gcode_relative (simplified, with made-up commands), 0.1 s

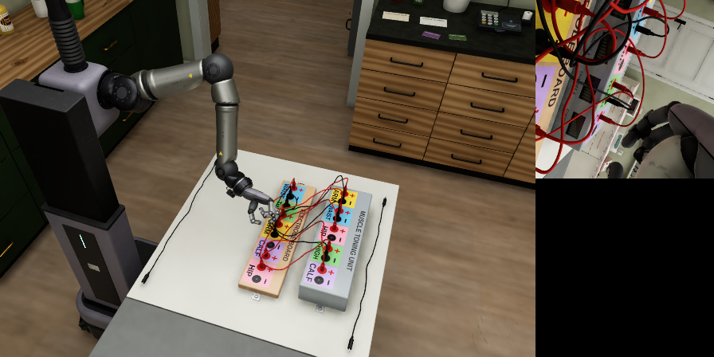R -63 -636 142, -77 -40 -50, 43 -90 6, 10, tips 14 23 90, 15 56 91, 5 37 62, -8 34 56. Base. Camera -892 -941 1185, 68 24 -69, 34 -94 1

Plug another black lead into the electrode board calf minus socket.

G91 G1 X0.0 Y0.0 Z0.0 A0.0 B0.0 C0.0 S10.2
